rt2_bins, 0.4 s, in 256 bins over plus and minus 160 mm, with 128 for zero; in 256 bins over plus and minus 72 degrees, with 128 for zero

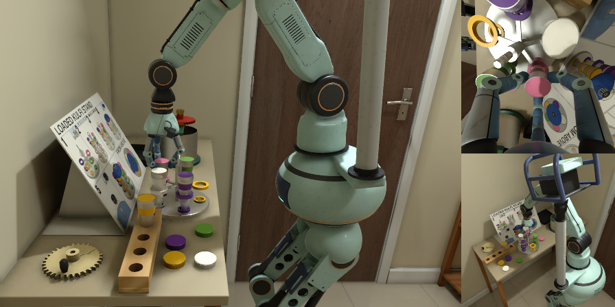R 435 62 912, 0 0 -100, 99 -16 0, 34, tips 0 -26 146, 21 12 146, -22 13 146. Base. Camera 349 1044 1292, -10 -94 -33, -99 9 7

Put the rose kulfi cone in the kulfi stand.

0 128 128 129 128 128 128 190 128 118 131 139 134 132 115 135 133 128 128 128
